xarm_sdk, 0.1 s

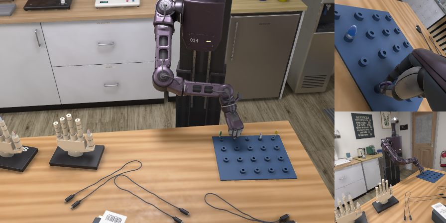R 373 188 895, 0 0 -100, 82 57 0, 0, tips 12 32 105, 14 45 106, 5 37 62, -8 34 55, -18 33 50. Base. Camera 1441 73 1877, -76 -13 -63, -17 99 0
arm.set_servo_cartesian([372.5, 188.0, 895.2, -179.8, 0.1, 124.7])
arm.set_gripper_position(0)
arm.move_thumb(12.4, 31.9, 104.8)
arm.move_index(13.6, 45.2, 105.8)
arm.move_middle(5.4, 36.6, 61.8)
arm.move_ring(-8.2, 33.8, 55.4)
arm.move_little(-18.1, 32.6, 50.0)
base.move(0.0, 0.0, 0.0)

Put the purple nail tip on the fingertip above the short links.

arm.set_servo_cartesian([372.6, 188.0, 895.3, -179.8, 0.1, 124.7])
arm.move_thumb(13.4, 39.9, 102.8)
arm.move_index(14.6, 38.2, 103.8)
arm.move_middle(5.4, 36.6, 59.0)
arm.move_ring(-8.2, 33.8, 52.6)
arm.move_little(-17.2, 32.6, 48.1)
base.move(0.0, 0.1, 0.0)
